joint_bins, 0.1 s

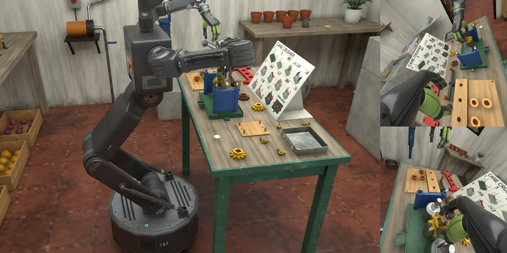R joints 109 39 -106 125 79 -44 50, 376 -9 969, -13 12 -98, 68 74 0, 29, tips 15 24 124, 24 69 126, 6 69 125, -11 43 56, -22 42 50. L joints 114 75 -97 96 122 -77 -40, 439 339 1060, -1 0 -100, -47 88 0, 45, tips 15 -17 124, 24 -77 125, 6 -77 125, -10 -40 66, -21 -39 60. Torso joints 380. Base. Camera -231 -1501 1615, 25 83 -50, 96 -29 0

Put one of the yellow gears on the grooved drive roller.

126 128 127 129 123 129 130 39 128 128 128 128 128 128 128 128 128 128 128 128 128 128 128 128 128 128 128 128 128 128 120 128 128 128 128 128 128 128 128 128 128 128 128 128 128 128 128 128 128 128
